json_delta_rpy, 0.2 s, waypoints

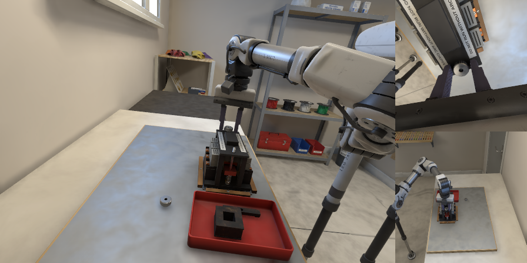R 614 -48 150, 0 0 -100, 98 -18 0, 33. Base. Camera 706 539 364, 0 -93 -38, -99 -5 10

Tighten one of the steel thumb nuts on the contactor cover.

{"arm": {"position": {"x": 0.2, "y": 0.1, "z": -0.2}, "rotation": {"roll": 0.1, "pitch": 0.0, "yaw": 2.8}, "grip": 0.10}}
